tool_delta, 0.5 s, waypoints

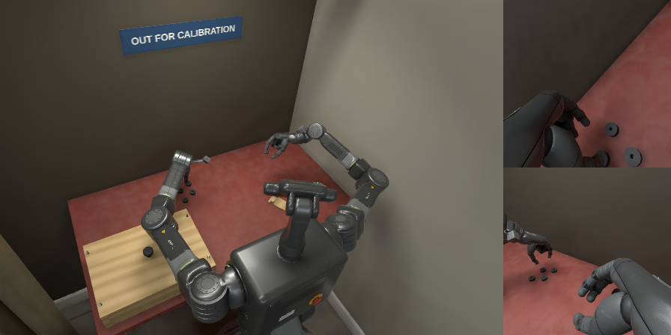R 163 934 1059, -51 76 -40, -69 -9 71, 22, tips 15 28 125, 24 66 125, 6 66 126, -10 41 66, -21 39 60. L -211 1084 1034, 0 100 -1, 26 -1 -97, 28, tips 15 -17 124, 15 -76 125, 6 -44 74, -10 -40 67, -22 -39 60. Base. Camera 2026, 6 69 72, 100 -9 0

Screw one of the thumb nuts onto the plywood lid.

R500500500500500500499t500500499i500500500m500500499r500500499l501500499 L515473546501500493499t500500500i500500500m500500500r500500499l500500500 B500500500
